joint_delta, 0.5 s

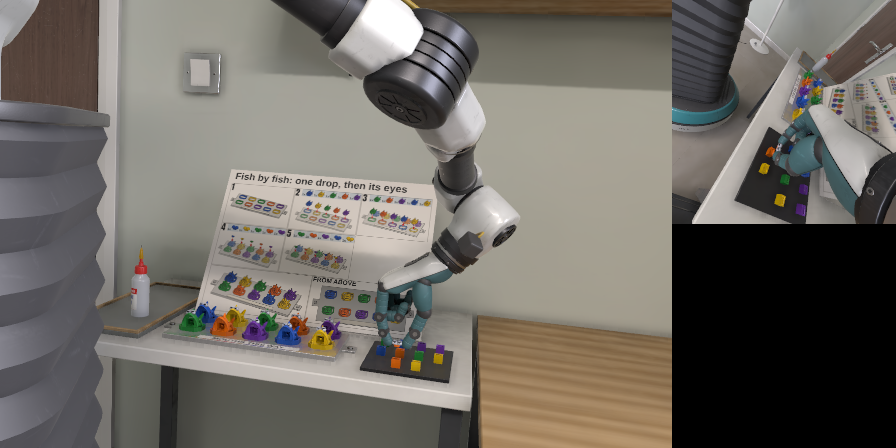R joints -14 62 61 114 -73 -109, 224 -554 50, 2 5 -100, 43 90 5, 5, tips 15 32 124, 16 60 126, 6 44 71, -10 40 63, -22 39 57. Torso joints 461. Base. Camera -623 -263 336, 97 -21 -13, -21 -98 6

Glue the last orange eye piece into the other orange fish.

R533468617400466614495t500504499i500496499m500500500r500500500l500500501 B500500500
